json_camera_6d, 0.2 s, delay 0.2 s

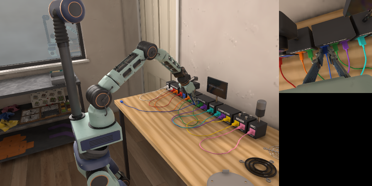R 407 62 1509, 50 71 49, 42 30 -86, 18. Base. Camera 685, -6 -93 -36
{"arm": {"position": [0.407, 0.062, 1.509], "rotation": [0.760, -0.633, 0.148, 0.416, 0.299, -0.859], "gripper": 0.018}, "base": [0.000, 0.000, 0.000]}

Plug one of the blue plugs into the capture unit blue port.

{"arm": {"position": [0.404, 0.064, 1.509], "rotation": [0.752, -0.645, 0.137, 0.416, 0.302, -0.858], "gripper": 0.000}, "base": [0.000, 0.000, 0.000]}
